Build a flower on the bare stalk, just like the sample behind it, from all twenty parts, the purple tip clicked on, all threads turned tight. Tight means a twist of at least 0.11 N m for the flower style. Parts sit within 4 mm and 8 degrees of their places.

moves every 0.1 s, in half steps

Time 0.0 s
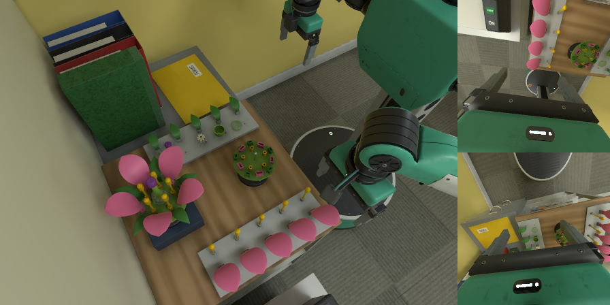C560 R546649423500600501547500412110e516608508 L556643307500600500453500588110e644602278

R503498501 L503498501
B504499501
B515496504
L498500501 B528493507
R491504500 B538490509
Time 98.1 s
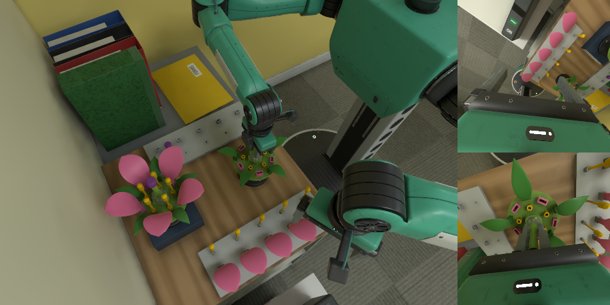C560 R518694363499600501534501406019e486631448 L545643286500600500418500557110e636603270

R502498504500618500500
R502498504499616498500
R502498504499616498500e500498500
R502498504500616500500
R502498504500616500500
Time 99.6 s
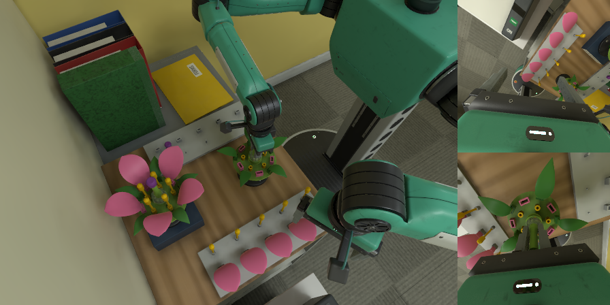C560 R518694363500600501479499598019e486626447 L545643286500600500418500557110e636603270

R501496502500616500500
R502496504500616500500
R502496504500616500500
R502496504500608500500
R502496504500568500500
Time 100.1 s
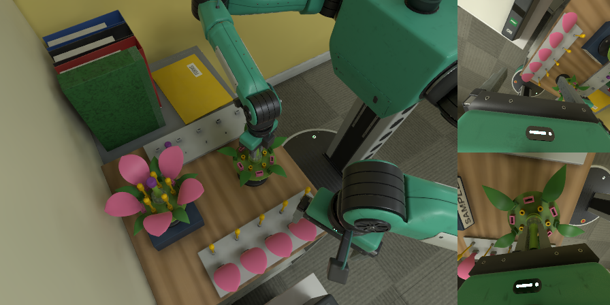C560 R518694363500600501573500569019e486625447 L545643286500600500418500557110e636603270

R502496504500524500500
R502496504500504500500
hold
R502496504500492500510
R502496504500452500500e501498497
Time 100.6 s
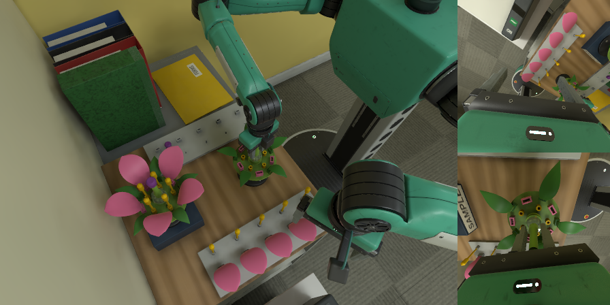C560 R518694363500600501571500570029e486625447 L545642286500600500418500557110e636603270

R499498503500408500500
R499500503500386500500
R499500503500384500500
R501500502498384501500
R502498504498384501500
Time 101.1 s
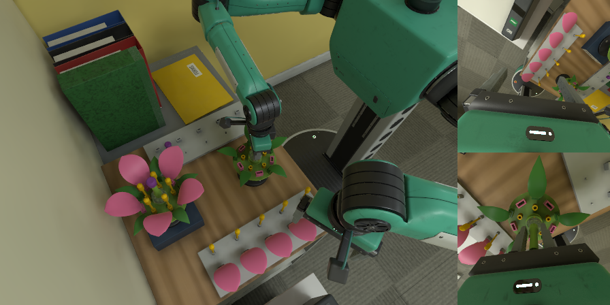C560 R518694363500600500474500597029e486627448 L545643286500600500418500557110e636603270

R502498504500384500500
R501498502500384500500e501500497
R501500502500382500500
R502498504500382500500
R502498504500384500500
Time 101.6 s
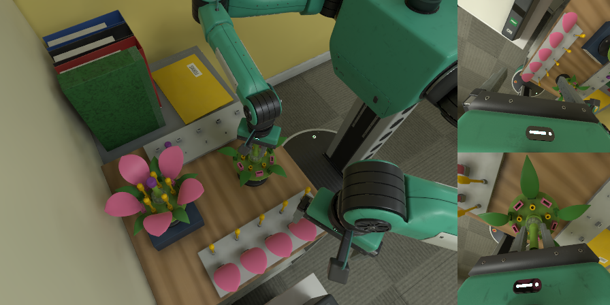C560 R518694363500600501402500521029e486628448 L545643286500600500418500557110e636603270

R499498503498384501500
R499498503498384501500
R501498502500384500500
R501498502500384500500
R501500502500384500500e501500497
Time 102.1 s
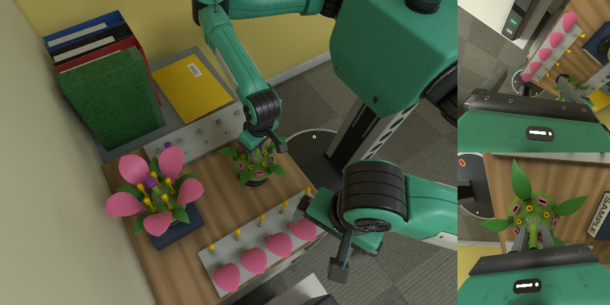C560 R518694363500600500436500423029e486630448 L545643286500600500418500557110e636603270

R502500504500384500500
R502498504500384500500
R501498502500382500500
R499498503500382500500
R502498504500384500500
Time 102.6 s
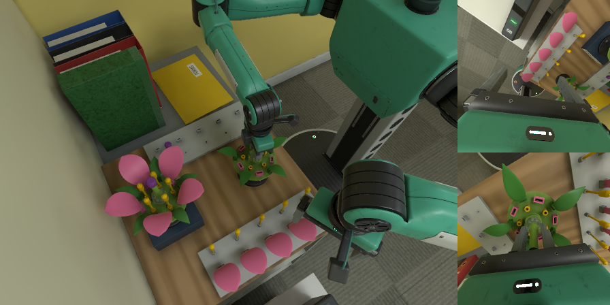C560 R518694363500600501539501408029e486631448 L545643286500600500418500557110e636603270

R502500504500384500500
R501500502500384500500e501498497
R501498502500384500500
R501496502498384501500
R502498504498392501500
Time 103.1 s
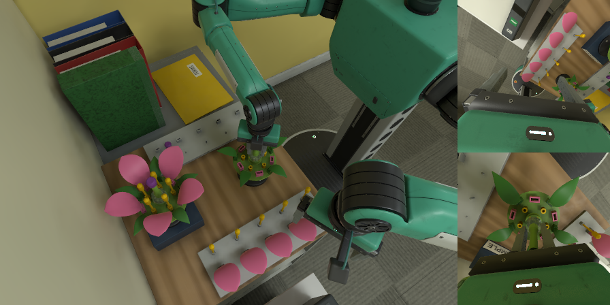C560 R518694363500600500600500492029e486631448 L545643286500600500418500557110e636604270

R500500504500432500500
R501498502500474500500
R501498502
hold
R502498504500502500471
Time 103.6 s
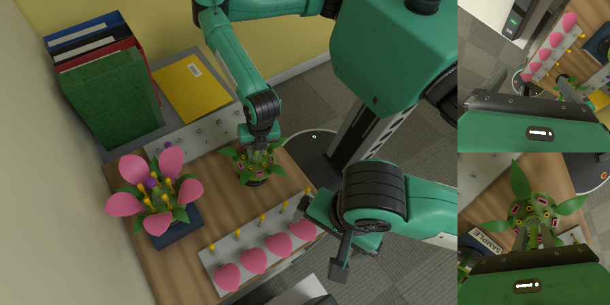C560 R518694363500600500599500512029e485632448 L545643286500600500418500557110e636604270

hold
R501498502
hold
R501498502500508500500
R501498502500548500500
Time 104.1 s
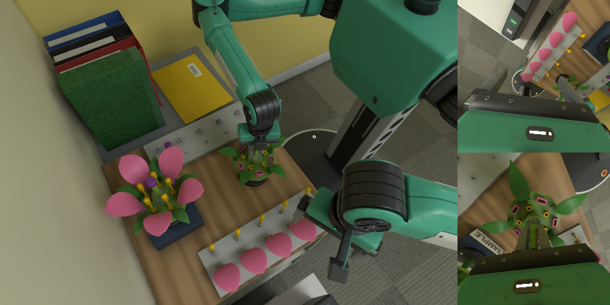C560 R518694363500600500600500505019e485632448 L545643286500600500418500557110e636604270

R501498502500592500500
R501498502500612500500
R501498502500616500500
R501498502500618500500e501492497
R501498502500618500500
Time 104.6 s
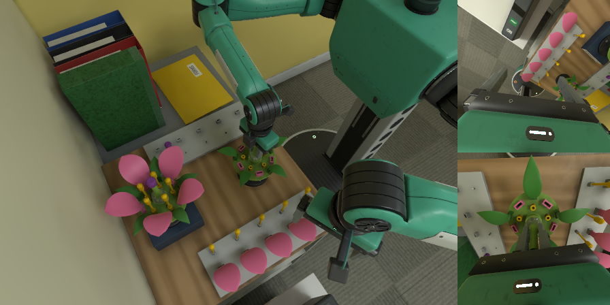C560 R518694363499600500554501416018e486631448 L545642286500600500418500557110e636603270

R501498502500616500500
R501498502500616500500
R499498503500616500500e500496500
R499498503499618498500
R500498504499618498500
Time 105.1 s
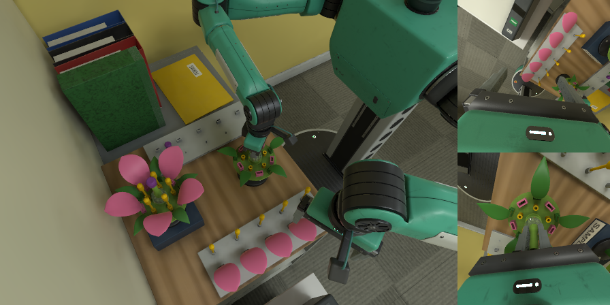C560 R518694363500600501450500414019e486630448 L545643286500600500418500557110e636603270

R500498504500616500500e500494500
R500498504500616500500
R502498504500616500500
R502498504500618500500e503490496
R502498504500618500500
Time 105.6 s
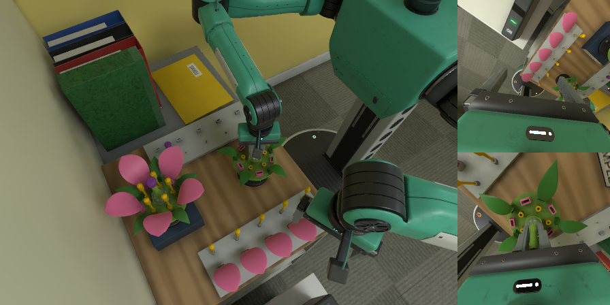C560 R518694363500600500400500505018e486628448 L545643286500600500418500557110e636603270

R502498504500616500500
R502498504500616500500
R502498504500616500500
R502498504500616500500
R502498504500618500500e501492497
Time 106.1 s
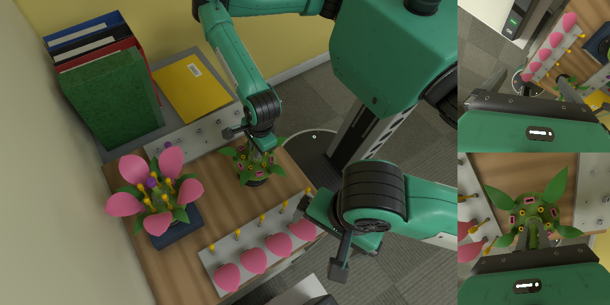C560 R518694363499600501459499591018e486627447 L545643286500600500418500557110e636604270

R502498504500618500500
R502498504500616500500
R502498504500616500500e502488499
R502498504500616500500
R502498504500608500500
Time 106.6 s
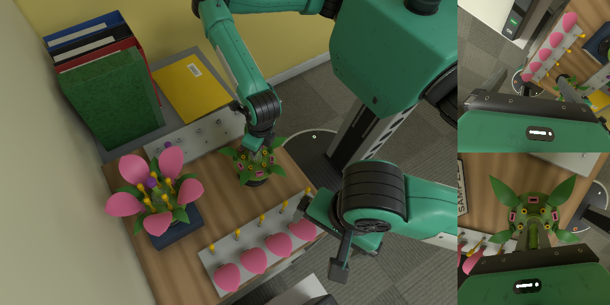C560 R518694363500600501562499579018e487623447 L545643286500600500418500557110e636604270

R502496504498568501500
R502496504498526501500
hold
hold
R502496504500450500510
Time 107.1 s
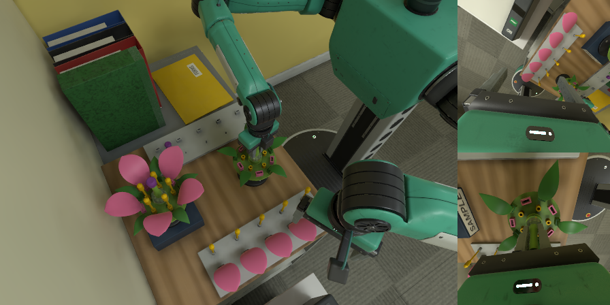C560 R518694363500600501574500567018e487623447 L545643286500600500418500557110e636604270

R502498504500402500500
R501498502500384500500
R499498503500382500500
R499498503500382500500
R501500502498384501500e498508501
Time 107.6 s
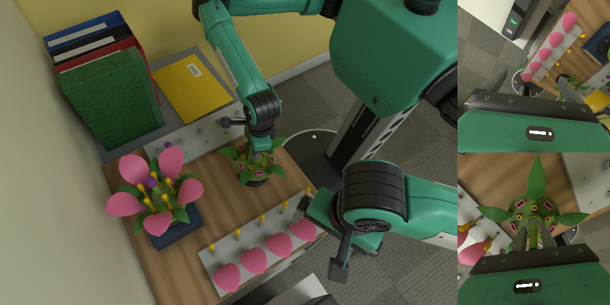C560 R518694363500600501475499597028e486626448 L545643286500600500418500557110e636604270

R501500502498384501500
R502498504500384500500
R502498504500384500500
R499498503500384500500
R499500503500384500500
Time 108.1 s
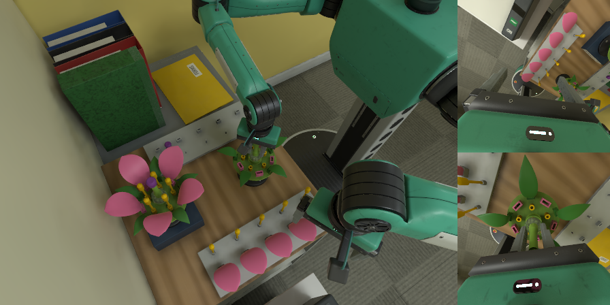C560 R518694363500600501403499522028e486628448 L545643286500600500418500557110e636603270

R501498502500384500500
R501498502500382500500e500502500
R501498502500382500500
R501498502500384500500
R502498504500384500500
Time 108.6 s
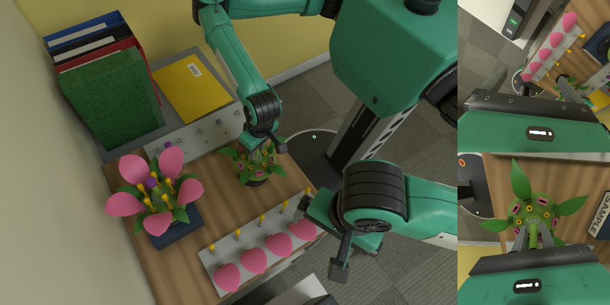C560 R518694363500600501436500424028e486629448 L545642286500600500418500557110e636604270

R502498504500384500500
R499498503500384500500
R501500502500384500500
R502500504500384500500e500500500
R502498504500384500500
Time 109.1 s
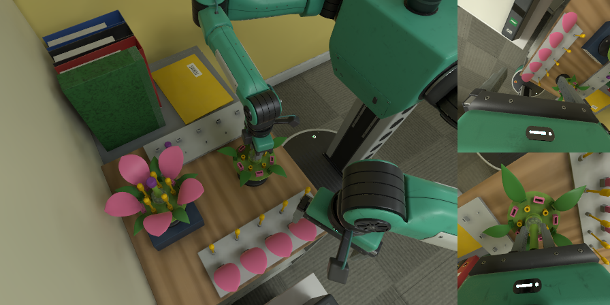C560 R518694363499600501538501408028e486631448 L545643286500600500418500557110e636604270

R501498502500384500500
R501500502500382500500
R501500502500382500500
R500498504500384500500
R502498504500392500500
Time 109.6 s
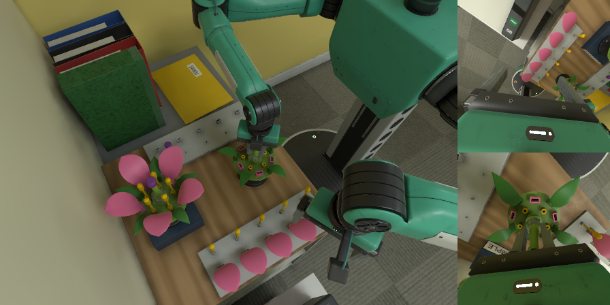C560 R518694363500600501600500491028e485632448 L545643286500600500418500557110e636604270

R501498502500432500500
R501498502500476500500
hold
hold
R500498504500500500471
hold
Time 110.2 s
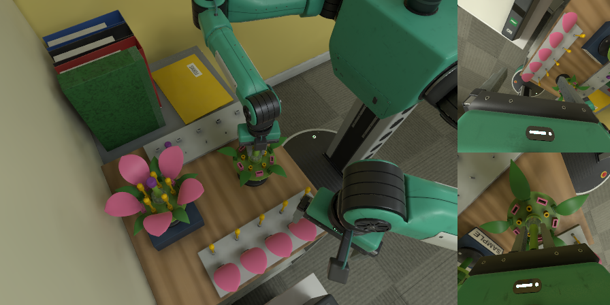C560 R518694363500600501599500511027e485633448 L545643286500600500418500557110e636604270

R501498502
hold
R501498502498526501500
R501498502500572500500e501492497
R501498502500606500500
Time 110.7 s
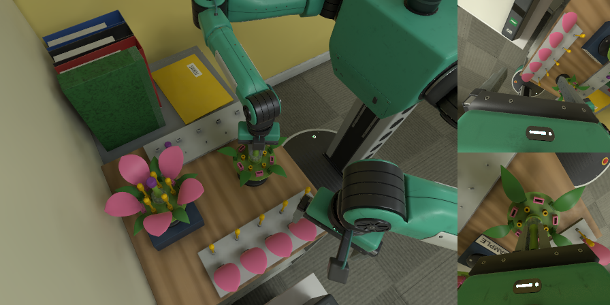C560 R518694363500600501599500487018e485632448 L545642286500600500418500557110e636604270

R501498502500616500500
R499498503500616500500
R499498503500616500500
R499498503500616500500e501496497
R499498503500616500500
